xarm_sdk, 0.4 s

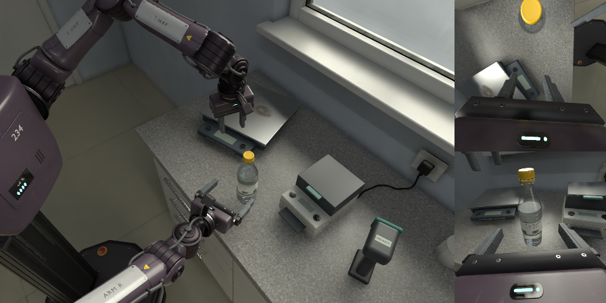R 591 116 131, 41 86 -29, 90 -43 0, 109. L 570 281 231, 1 5 -100, -89 -46 -3, 50. Camera 656 -365 892, -10 64 -77, 99 14 -1
right.set_servo_cartesian([590.9, 115.6, 131.2, -180.0, -72.9, 64.8])
right.set_gripper_position(843)
left.set_servo_cartesian([570.4, 280.9, 231.5, -178.4, 2.4, -62.3])
left.set_gripper_position(390)

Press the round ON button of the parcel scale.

right.set_servo_cartesian([573.9, 77.6, 143.9, -179.8, -72.8, 64.6])
left.set_servo_cartesian([530.1, 344.8, 178.0, -178.3, -1.1, -45.4])
left.set_gripper_position(130)
